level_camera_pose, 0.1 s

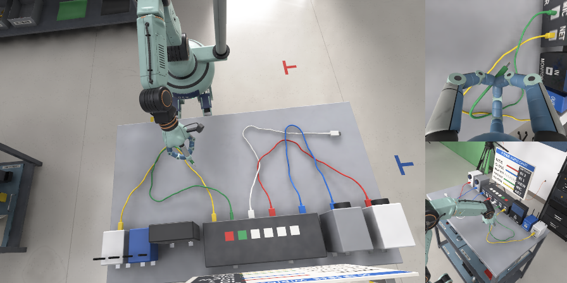R -147 870 307, 26 87 -42, -52 -24 -82, 1, tips 0 -10 133, 5 2 130, -7 7 134. Base. Camera 948, -6 92 39, 100 7 0
R463718327526587458448476418001t500500500i500500500m500500500 B500500500

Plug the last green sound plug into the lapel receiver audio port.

R454715318522587455440476424000t500509494i494497496m510491491
